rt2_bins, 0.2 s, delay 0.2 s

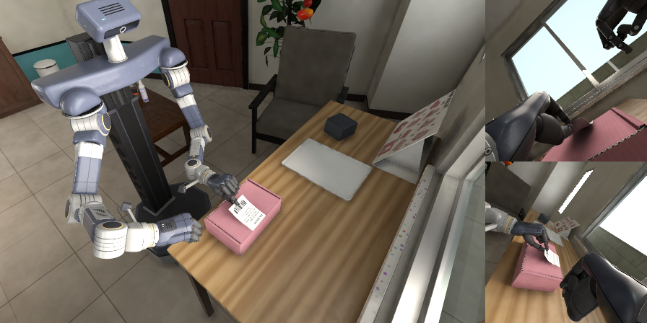R 591 -284 950, 19 33 -92, 46 80 38, 0, tips 21 45 80, 17 48 124, 6 44 74, -10 40 66, -22 39 60. L 609 -93 897, 86 -9 -50, -50 6 -86, 0, tips 16 -40 124, 17 -51 125, 6 -44 67, -10 -42 59, -21 -41 54. Base. Camera 935 -514 1621, -41 59 -70, 83 55 -2

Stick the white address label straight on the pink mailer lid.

0 140 156 119 132 126 138 255 128 128 128 128 128 128 128 128 128 128 128 128 128 128 128 125 128 126 128 128 128 255 128 128 128 128 128 128 128 128 128 128 128 128 128 128 128 128 128 128
